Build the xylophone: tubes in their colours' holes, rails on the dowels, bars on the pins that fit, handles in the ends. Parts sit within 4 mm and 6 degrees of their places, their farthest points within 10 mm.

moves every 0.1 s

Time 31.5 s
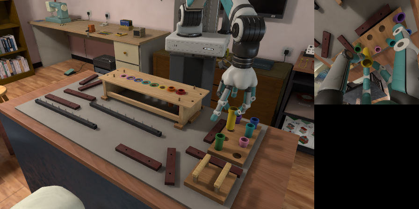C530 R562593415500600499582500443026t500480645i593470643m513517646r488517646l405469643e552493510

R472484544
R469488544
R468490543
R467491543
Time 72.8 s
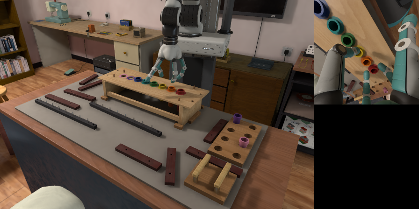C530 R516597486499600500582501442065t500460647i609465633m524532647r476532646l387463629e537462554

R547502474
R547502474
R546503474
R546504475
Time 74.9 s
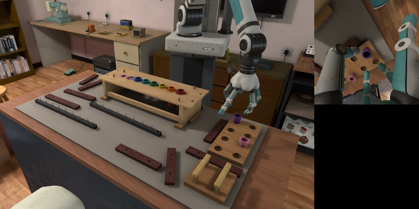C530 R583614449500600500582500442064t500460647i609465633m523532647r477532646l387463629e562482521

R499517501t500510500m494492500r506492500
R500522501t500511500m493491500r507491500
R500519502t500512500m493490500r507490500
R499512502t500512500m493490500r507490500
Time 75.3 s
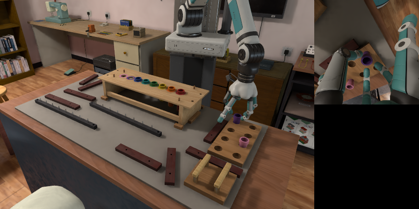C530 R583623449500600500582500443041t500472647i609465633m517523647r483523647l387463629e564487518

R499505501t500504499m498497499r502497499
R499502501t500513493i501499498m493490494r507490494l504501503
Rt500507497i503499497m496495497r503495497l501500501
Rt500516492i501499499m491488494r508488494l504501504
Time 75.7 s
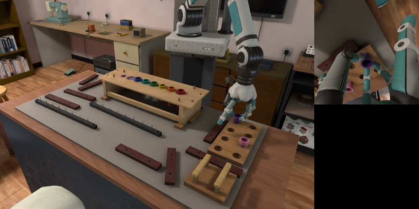C530 R583624449500600500582500443028t500479645i608465634m513518646r487518645l389464631e564488517

Rt500525485i499500500m486481488r513482488l506502505
Rt500528482i496501503m485478485r515479486l506502505
R500498501t500527482i495502504l506502505
R500492501i496501503l506502505
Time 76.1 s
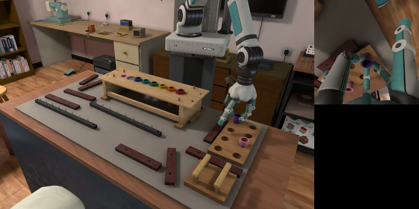C530 R583624449500600500582500443026t500480646i602467638m512518646r487517646l395466636e564488517

R499485501l506502504
R497475503l505502504
R493467505
R483462511i501500500l504501502
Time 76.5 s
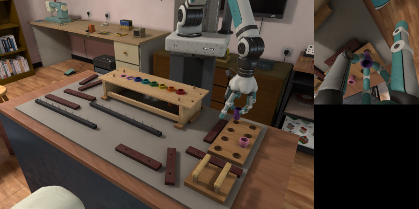C530 R582615449500600500582500443026t500480646i599467640m512518646r487517646l400467640e562482522

R471463517l501500500
R463467521
R459472523i499500501l503501501
R457476525i497501502l505502503
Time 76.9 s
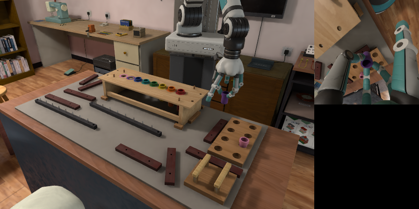C530 R567600458500600500582500443026t500480646i600468640m512518646r487517646l402468641e553471534

R456479526
R455482526i499500500m487478485l505502503
R455485526i499500500
R454487527
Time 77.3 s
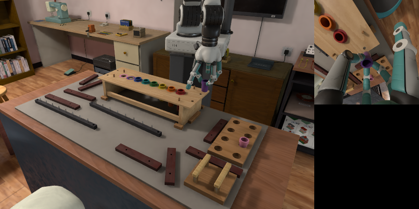C530 R548593468500600500582499443026t500480646i597468642m512517646r488517646l408470644e546464547

R453489527i497501502
R453492527i496502502
R453494528
R453495528
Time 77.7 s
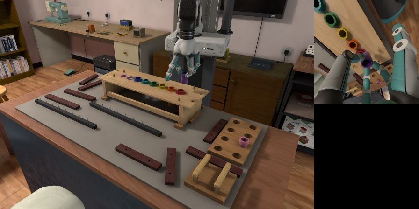C530 R527589480501600500582499443026t500480646i593470644m513517646r488517646l409471645e541461557

R453496527i497501501l501500500
R453498527
R452499528
R452499528
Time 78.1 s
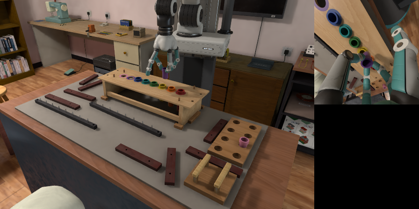C530 R506588492501600500582499443026t500480646i590471645m513517646r488517646l410471645e537459563

R452499527
R453500527
R453501527
R452502527
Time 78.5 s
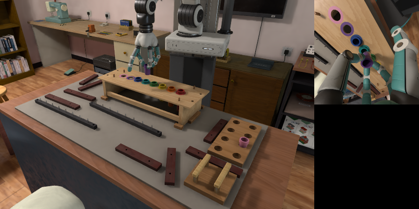C530 R486588503501600500582499443026t500480646i590471645m513517646r488517646l410471645e533460565

R453504526
R460510523
R468515518
R481516510
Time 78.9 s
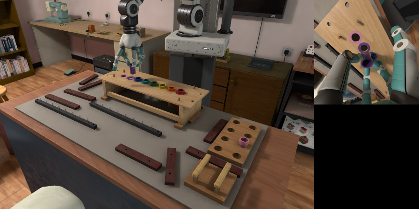C530 R468593513501600500582499443026t500480646i590471645m513517646r488517646l410471645e525461563

R493513504
R499507501
R501502501
hold
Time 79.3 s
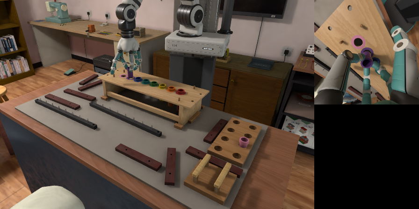C530 R467596514500600500582500443026t500480646i590471645m513517646r488517646l410471645e522463561

hold
hold
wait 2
R500502501
R500504502
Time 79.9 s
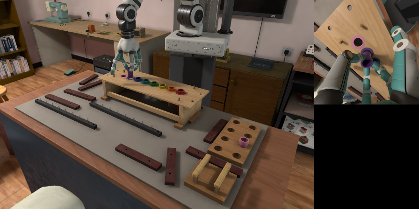C530 R467597514500600500582500443026t500480646i590471645m513517646r488517646l410471645e522463561

R500505502
R500504501
R500504501
R500504501
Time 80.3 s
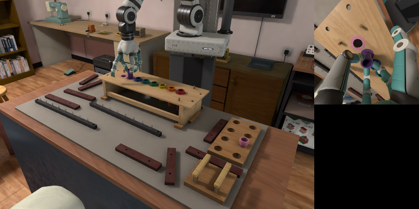C530 R466599514500600500582500443026t500480646i590471645m513517646r488517646l410471645e521463560

hold
hold
hold
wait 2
R501503501
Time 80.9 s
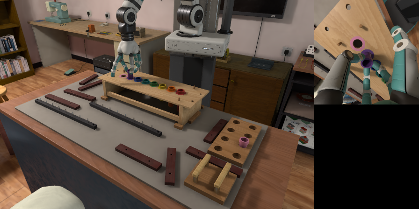C530 R466600514500600500582500443026t500480646i590471645m513517646r488517646l410471645e520463560

R501507501
R501512501
R500514501
R500512501
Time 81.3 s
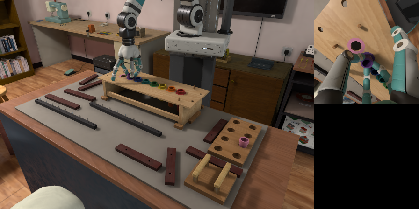C530 R467605514500600500582500443026t500480646i590471645m513517646r488517646l410471645e517465557

R501507501
R501503501
hold
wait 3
R500499501t500514493m492488494r507489494
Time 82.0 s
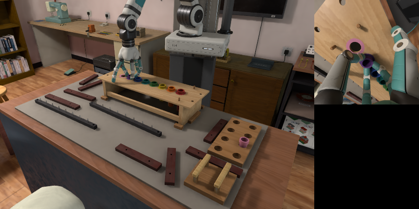C530 R467607514500600500582500443026t500480646i590471645m513517646r488517646l410471645e516466556

R500498501t500499500m500499500r500499500
Rm500501500r500501500
Rr500501500
Rt500500499m500501499r500501499
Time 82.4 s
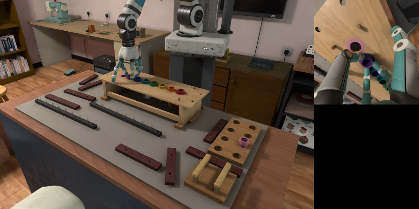C530 R467606514500600500582500443030t500478646i590471645m514519647r487519646l410471645e516466557

Rm501501499r500501499
Rt500495499i501500499m503503499r497503499l499500499
R500497501t500497500i503499499m502502500r498502500l497499499
R500491501t500494500i509497495m503504500r496504500l490497495
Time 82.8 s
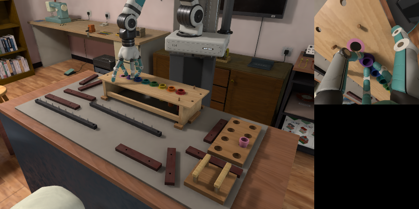C530 R467606514500600500582500443036t500474646i592470644m516521646r485521646l408470644e517465557

R503485498t500492501i515495491m504506501r495506501l487496492
R509479493t500489501i515495490m506509501r493509501l487496492
R519479484t500489501i514495490m507509501r493510501l488496491
R531485474t500492500i509497493m505507500r495507500l490497492
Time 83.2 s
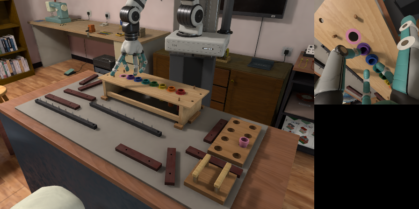C530 R473598509500600500582500443058t500463647i609465633m522530647r478530647l392465634e523463560

R539492466i505498495
R541497463i502499498
R541500463i502500498l495498495
R541501464i504499496l497499498
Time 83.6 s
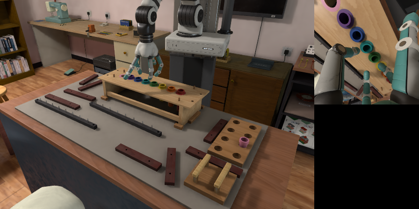C530 R491597493499600501582501443065t500460646i610464632m524532647r476533646l392465633e529463555

R541501464i503499497
R541500463i503499497l496499496
R541501464
R541501464
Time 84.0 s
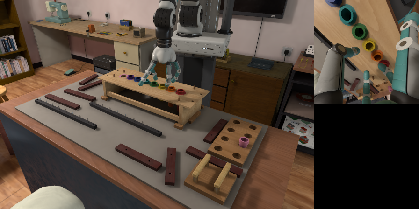C530 R509597477499600501582501443065t500460646i611464631m524532647r476533646l388464630e533465548

R541502464
R541503463
R540503463
R540504464
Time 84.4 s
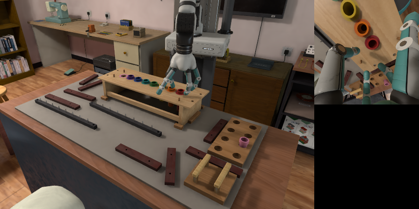C530 R527599460499600501582501443065t500460646i611464631m524532647r476533646l387463629e538469538

R540505464
R539506464
R539507464
R539508464
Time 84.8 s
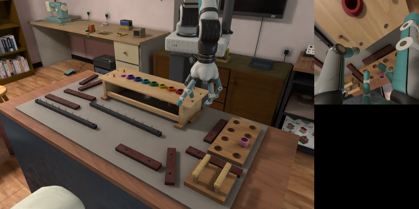C530 R545602444499600501582501443065t500460646i611464631m524532647r476533646l387463629e545476526

R539510464
R538511464
R538513464
R537514464
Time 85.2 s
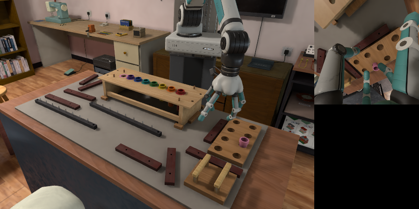C530 R563608427499600501582501443065t500460646i611464631m524532647r476533646l387463629e552488514

R536514465
R534514467
R529512472
R519508481
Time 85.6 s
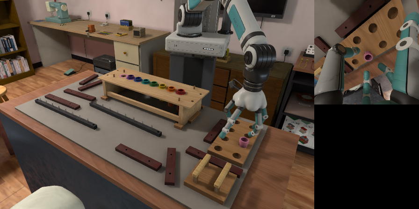C530 R577614413499600501582501443065t500460646i611464631m524532647r476533646l387463629e559504504

R510504490
hold
hold
hold
